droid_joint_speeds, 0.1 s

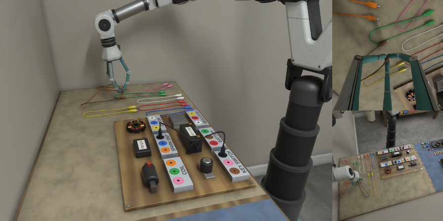R joints 76 82 -97 67 -84 78 57, 396 -631 54, -15 3 -99, -30 95 8, 7, tips 0 -10 198, 8 5 199, -10 4 198. Torso joints 466. Base. Camera 785 384 474, -48 -76 -44, -85 53 0

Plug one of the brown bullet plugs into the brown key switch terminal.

[0.27, 0.15, 0.22, 0.26, -0.17, 0.46, 0.14, 1.00, 0.000, 0.000, 0.000, 0.000, 0.000, 0.000, 0.000, 0.000, 0.000, 0.000, 0.000, 0.000, 0.00]
